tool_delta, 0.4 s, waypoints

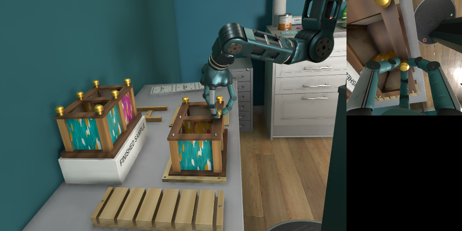R 102 371 835, 0 100 0, 57 0 -82, 20, tips 0 -19 152, 15 9 151, -16 9 151. Base. Camera 525, -4 40 91, 99 11 0

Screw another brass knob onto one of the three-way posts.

R499499499500500481513t500495501i506504501m495503501 B500500500
